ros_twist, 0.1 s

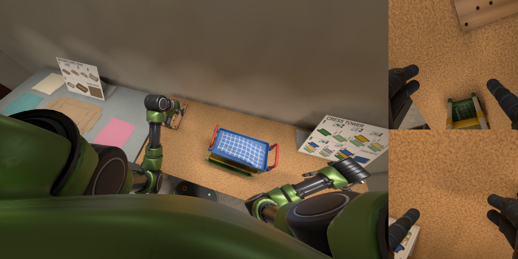R 332 -584 212, 0 0 -100, -37 93 0, 92, tips 0 -55 145, 12 54 146, -12 54 146. L 469 213 263, 1 -2 -100, 87 -49 1, 92, tips 0 55 146, 12 -54 147, -12 -54 147. Base. Camera 95 13 925, 45 10 -89, 22 -97 0

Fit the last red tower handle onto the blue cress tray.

right_twist: {linear: {x: 0.000, y: 0.000, z: 0.000}, angular: {x: 0.00, y: 0.00, z: 0.00}}
right_gripper: {position: 0.093}
right_thumb: {thumb_x: 0.000, thumb_y: 0.000, thumb_z: 0.000}
right_index: {index_x: 0.000, index_y: 0.000, index_z: 0.000}
right_middle: {middle_x: 0.000, middle_y: 0.000, middle_z: 0.000}
left_twist: {linear: {x: 0.011, y: 0.019, z: -0.027}, angular: {x: 0.00, y: 0.01, z: 0.12}}
left_gripper: {position: 0.093}
left_thumb: {thumb_x: 0.000, thumb_y: 0.000, thumb_z: 0.000}
left_index: {index_x: 0.000, index_y: 0.000, index_z: 0.000}
left_middle: {middle_x: 0.000, middle_y: 0.000, middle_z: 0.000}
cmd_vel: {linear: {x: 0.000, y: 0.000}, angular: {z: 0.00}}
